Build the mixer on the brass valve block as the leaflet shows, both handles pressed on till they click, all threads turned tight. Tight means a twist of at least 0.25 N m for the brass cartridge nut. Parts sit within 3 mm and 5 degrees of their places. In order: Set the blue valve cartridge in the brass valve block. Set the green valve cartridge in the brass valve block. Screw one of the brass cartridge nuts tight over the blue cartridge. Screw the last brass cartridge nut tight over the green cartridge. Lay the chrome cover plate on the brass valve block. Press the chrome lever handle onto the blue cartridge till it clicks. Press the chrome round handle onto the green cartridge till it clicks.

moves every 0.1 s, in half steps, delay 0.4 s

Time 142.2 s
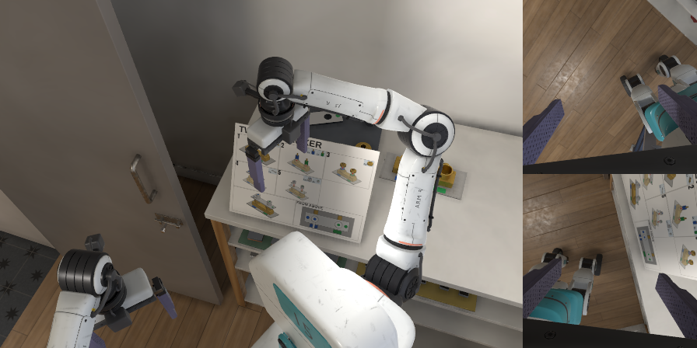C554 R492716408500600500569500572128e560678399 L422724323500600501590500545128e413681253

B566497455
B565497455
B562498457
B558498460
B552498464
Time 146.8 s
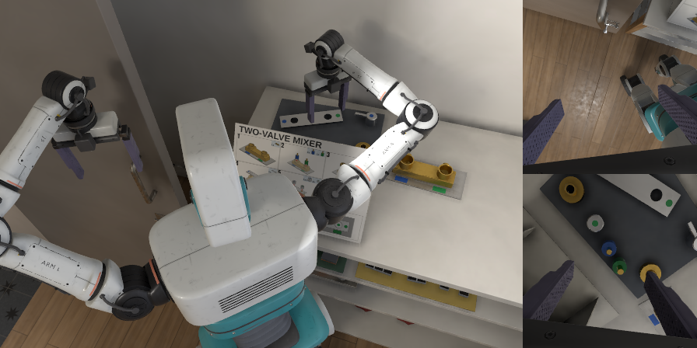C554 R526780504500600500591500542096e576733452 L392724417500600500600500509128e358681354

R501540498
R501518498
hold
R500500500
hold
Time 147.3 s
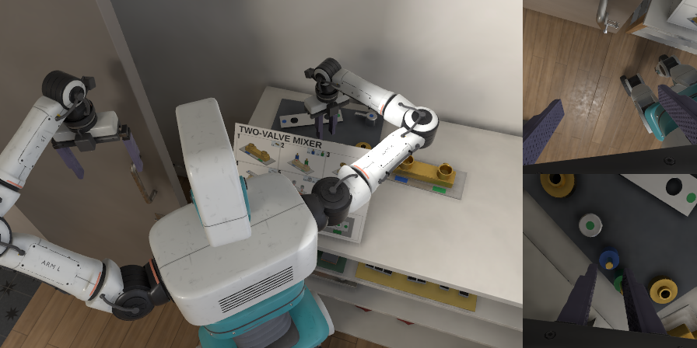C554 R526804504500600499591500542034e578738450 L392724418500600500600500509128e358681354

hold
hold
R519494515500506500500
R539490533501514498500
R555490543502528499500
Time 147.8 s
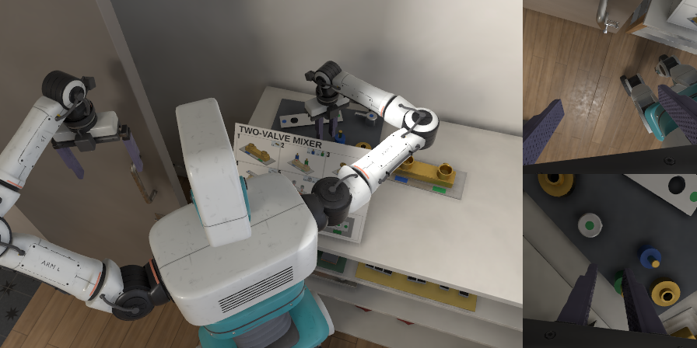C554 R526807504500600499591501542034e578738450 L392724418500600500600500509128e358681354

R556492546502540501500
R545504534500530500500
R524514519500512500500
R511512507501504498500
R504504501
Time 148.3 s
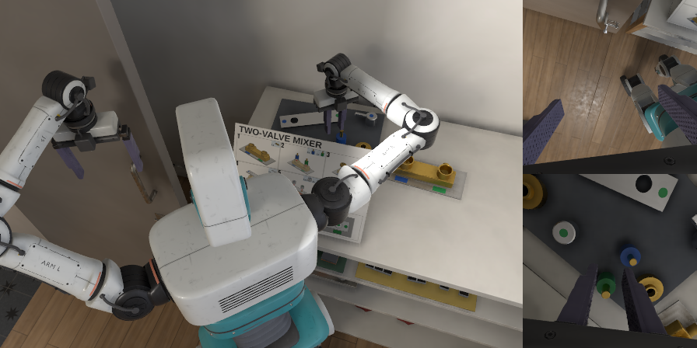C554 R533805509500600500595500532034e578738450 L392724418500600500600500509128e358681354

hold
hold
R501514502
R503528503
R503540503
R502544501
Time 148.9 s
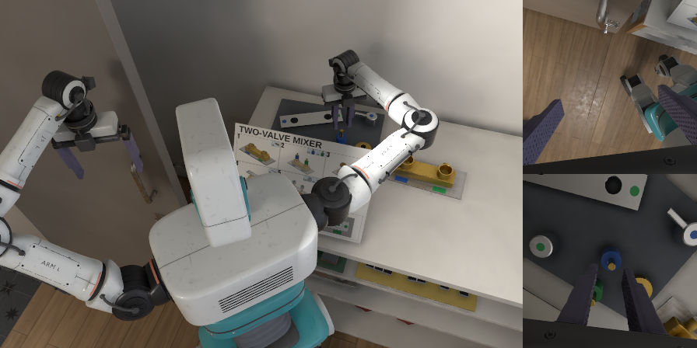C554 R540807514500600500598500517034e578739450 L392724417500600500600500509128e358681354

R500540500e499500502
R500534500502500501466
R500522500
R500512500
hold
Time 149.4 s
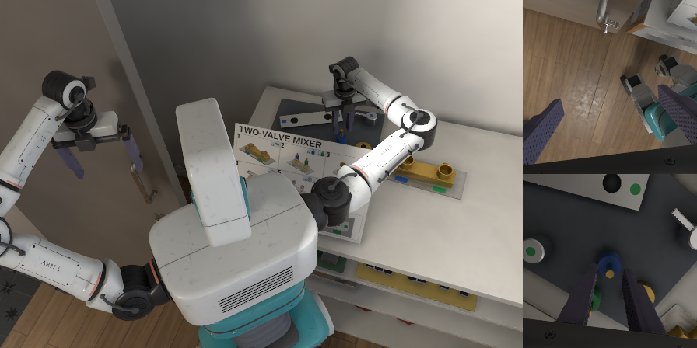C554 R540814515501600500598500517034e578740451 L392724418500600500600500509128e358681354

hold
hold
hold
hold
hold
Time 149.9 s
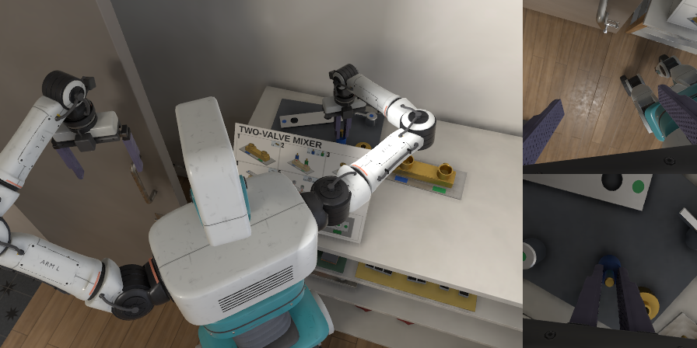C554 R540820515500600500598500517011e578740451 L392724418500600500600500509128e358681354

R500476500
R503450497
R520434487500506500500
R541434476500512500500
R571448458499516502500
R593466444498520501500
R605482436498524499500e547512415
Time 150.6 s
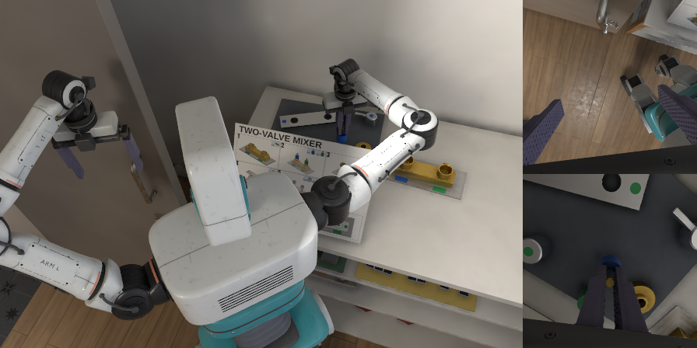C554 R541813514500600501599500517011e578739450 L392724418500600500600500509128e358681354

R608492435498524499500e537518412
R605496436500524500500e531518413
R600498439500522500500e524512422
R588502446499516498500e515514436
R571506456499510498500e509512449
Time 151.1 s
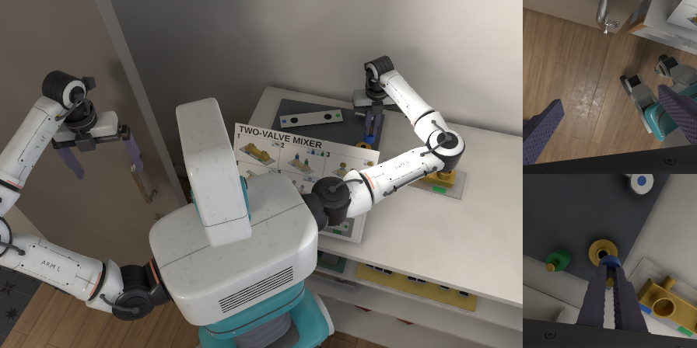C554 R564803501500600501600500498011e589739433 L392724418500600500600500509128e358681355

R546514473
R527518484
R512512493
hold
hold
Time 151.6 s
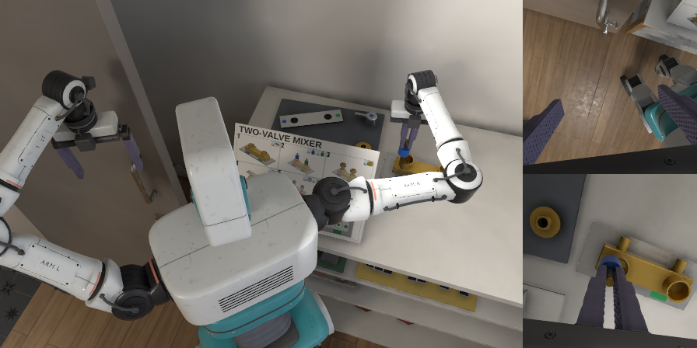C554 R588803486500600501599500483011e595744413 L392724417500600500600500509128e358681354

hold
R496498499
R495500497
R497502497
R499506498
R498512499
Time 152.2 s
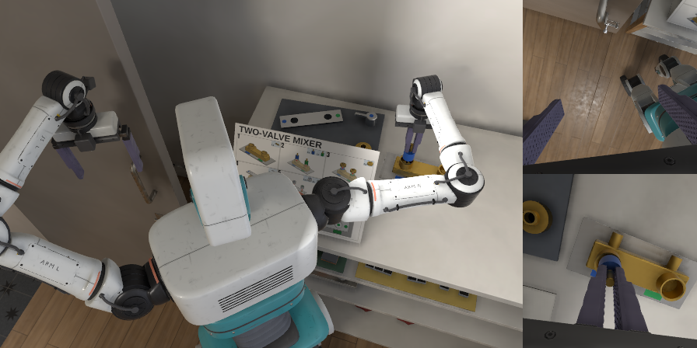C554 R590805485500600500599500483011e596744410 L392724418500600500600500509128e358681354

R500518500
R500522500
R500526500
R500526500
R500526500
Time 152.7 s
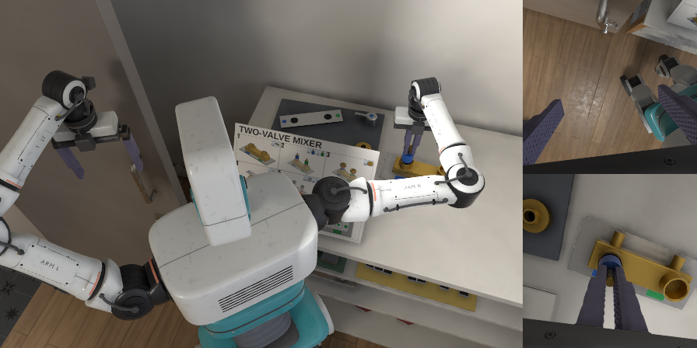C554 R589807484500600500599500483011e596744409 L392724418500600500600500509128e358681354

R500520500
R500514500
R500504500
R500502500
hold
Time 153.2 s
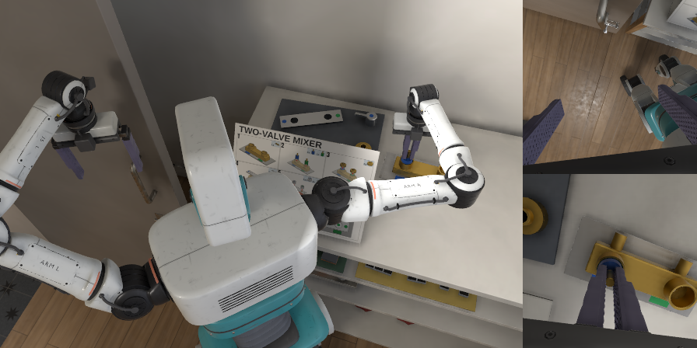C554 R589813484500600501599500483011e596743409 L392724417500600500600500509128e358681354

R500500500
hold
hold
R500500500500500500524
hold
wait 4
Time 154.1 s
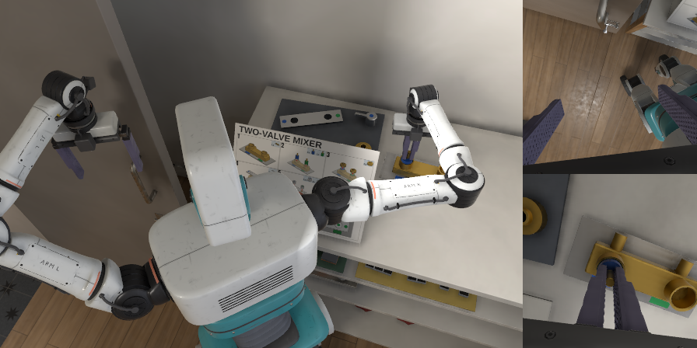C554 R589814485500600500599500483011e596743409 L392724417500600500600500509128e358681354

R500488500500502500500
R500466500
R489448503500506500500e499506504
R469440507500516500500
R440448516500530500500
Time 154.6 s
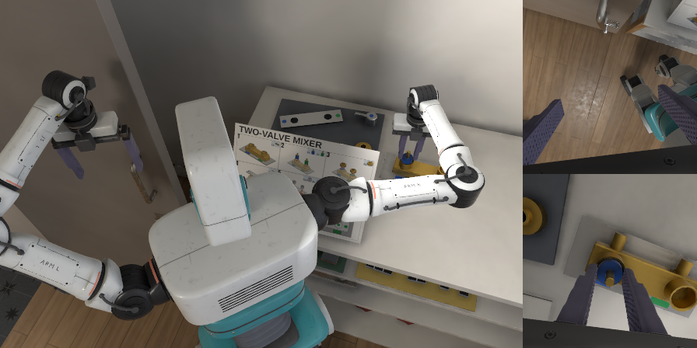C554 R589813484500600500599500483035e596743409 L392724418500600500600500509128e358681354

R409466524498542499500
R389484529498550499500
R383498530499554502500
R383508530499554502500
R385512530499554502500
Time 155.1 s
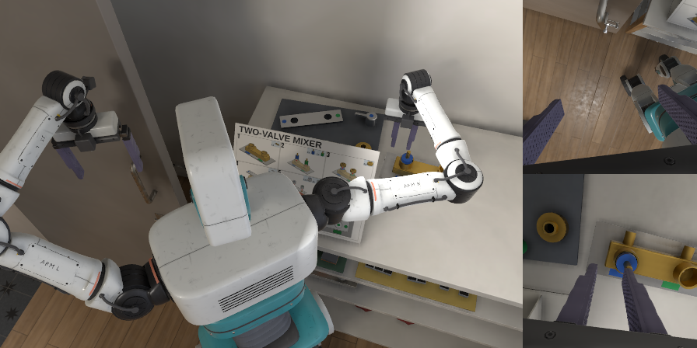C554 R580800487500600501594500466035e595743412 L392724417500600500600500509128e358681354

R396518527501546502500
R416524522502532501500
R443530514500518500500
R471532507499508502500
R491526502
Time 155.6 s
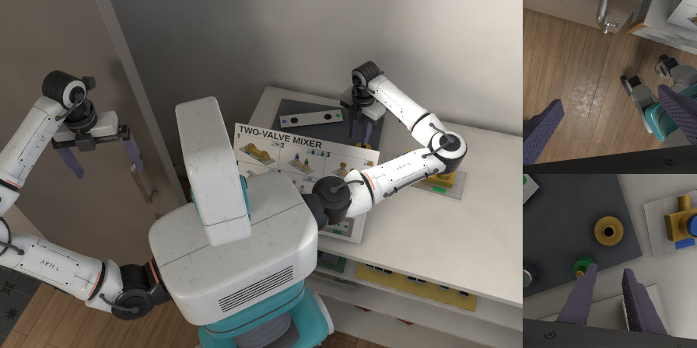C554 R548801495501600500567499426035e590739431 L392724418500600500600500509128e358681354

R500512500
hold
R500500500
hold
R500506500
